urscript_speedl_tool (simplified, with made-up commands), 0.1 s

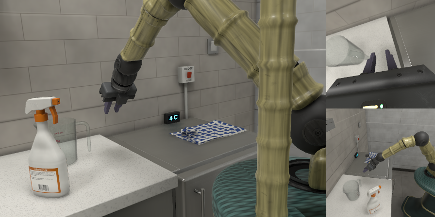R -192 206 999, -39 74 55, 83 3 56, 28. Camera 401, -1 21 98, 100 5 0

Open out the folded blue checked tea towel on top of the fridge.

speedl(in_tool([-0.042, 0.227, 0.083, -0.44, -0.24, 0.60]), a=5)
rq_move(191)
